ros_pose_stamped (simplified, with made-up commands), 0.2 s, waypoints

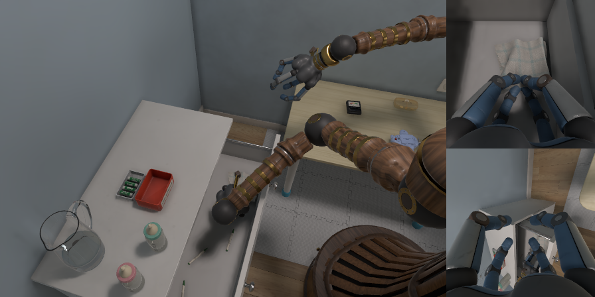R 750 114 324, 46 46 -76, -88 11 -46, 60, tips 0 -40 179, 40 0 179, 0 40 179, -40 0 179. L 544 422 32, 46 -46 -75, -12 -88 47, 7, tips 0 12 180, 13 0 181, -2 -14 179, -16 -2 180. Camera -5 758 1209, 54 -27 -80, -48 -88 -2
right_pose: {position: {x: 0.7496, y: 0.1141, z: 0.3240}, orientation: {x: -0.666, y: 0.660, z: 0.001, w: 0.348}}
right_gripper: {position: 0.0603}
right_thumb: {thumb_x: 0.0000, thumb_y: -0.0396, thumb_z: 0.1789}
right_index: {index_x: 0.0400, index_y: 0.0001, index_z: 0.1789}
right_middle: {middle_x: 0.0004, middle_y: 0.0402, middle_z: 0.1791}
right_ring: {ring_x: -0.0396, ring_y: -0.0002, ring_z: 0.1787}
left_pose: {position: {x: 0.5444, y: 0.4216, z: 0.0316}, orientation: {x: 0.937, y: 0.002, z: 0.247, w: 0.248}}
left_gripper: {position: 0.0066}
left_thumb: {thumb_x: 0.0000, thumb_y: 0.0122, thumb_z: 0.1796}
left_index: {index_x: 0.0130, index_y: 0.0002, index_z: 0.1807}
left_middle: {middle_x: -0.0020, middle_y: -0.0140, middle_z: 0.1789}
left_ring: {ring_x: -0.0159, ring_y: -0.0015, ring_z: 0.1797}

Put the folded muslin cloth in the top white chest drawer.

right_pose: {position: {x: 0.7497, y: 0.1137, z: 0.3239}, orientation: {x: -0.665, y: 0.660, z: 0.001, w: 0.349}}
right_gripper: {position: 0.0608}
right_thumb: {thumb_x: 0.0000, thumb_y: -0.0397, thumb_z: 0.1789}
right_index: {index_x: 0.0399, index_y: 0.0002, index_z: 0.1789}
right_middle: {middle_x: 0.0004, middle_y: 0.0401, middle_z: 0.1791}
right_ring: {ring_x: -0.0395, ring_y: -0.0002, ring_z: 0.1794}
left_pose: {position: {x: 0.5421, y: 0.4234, z: 0.0258}, orientation: {x: 0.934, y: 0.002, z: 0.254, w: 0.253}}
left_gripper: {position: 0.0022}
left_thumb: {thumb_x: 0.0000, thumb_y: 0.0098, thumb_z: 0.1784}
left_index: {index_x: 0.0084, index_y: 0.0001, index_z: 0.1786}
left_middle: {middle_x: -0.0002, middle_y: -0.0124, middle_z: 0.1781}
left_ring: {ring_x: -0.0132, ring_y: -0.0004, ring_z: 0.1786}
